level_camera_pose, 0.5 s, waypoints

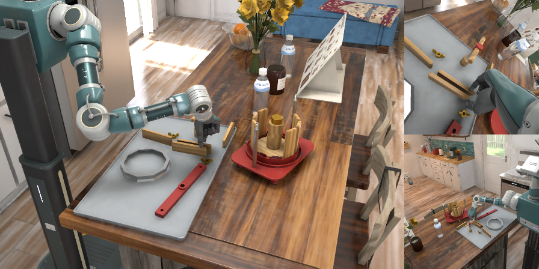R -11 838 1198, -4 99 -15, 31 15 94, 11, tips 15 28 124, 15 66 125, 6 43 74, -10 40 66, -21 39 59. Base. Camera 904, -1 56 83, 100 2 0
R497710549496599485531515594011t500500500i500500500m500500500r500500500l500500500 B500500500

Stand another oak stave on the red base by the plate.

R497712550495599486532515594011i499499500m500500499r500500499
